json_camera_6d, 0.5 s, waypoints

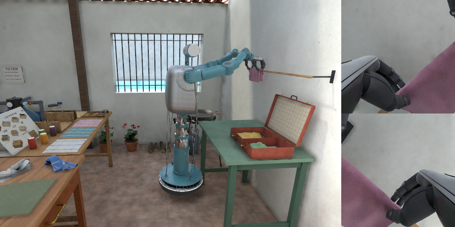R 818 -407 1833, 38 88 28, 92 -39 -3, 17, tips 15 29 124, 21 61 126, 4 61 127. L 803 -458 2014, 37 88 28, -92 38 3, 16, tips 15 -29 125, 22 -60 126, 4 -61 127. Base. Camera 682, 0 -96 -27
{"right": {"position": [0.818, -0.407, 1.833], "rotation": [-0.082, -0.274, 0.958, 0.922, -0.385, -0.031], "gripper": 0.017, "thumb": [0.015, 0.029, 0.124], "index": [0.021, 0.061, 0.126], "middle": [0.004, 0.061, 0.127]}, "left": {"position": [0.803, -0.458, 2.014], "rotation": [0.084, 0.271, -0.959, -0.924, 0.380, 0.027], "gripper": 0.016, "thumb": [0.015, -0.029, 0.125], "index": [0.022, -0.060, 0.126], "middle": [0.004, -0.061, 0.127]}, "base": [0.000, 0.000, 0.000]}

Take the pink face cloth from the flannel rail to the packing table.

{"right": {"position": [0.818, -0.410, 1.832], "rotation": [-0.081, -0.274, 0.958, 0.924, -0.382, -0.031], "gripper": 0.000, "thumb": [0.016, 0.045, 0.121], "index": [0.020, 0.049, 0.123], "middle": [0.004, 0.053, 0.124]}, "left": {"position": [0.803, -0.460, 2.014], "rotation": [0.084, 0.270, -0.959, -0.925, 0.379, 0.026], "gripper": 0.000, "thumb": [0.016, -0.046, 0.120], "index": [0.021, -0.049, 0.123], "middle": [0.004, -0.054, 0.123]}, "base": [0.000, 0.000, 0.000]}
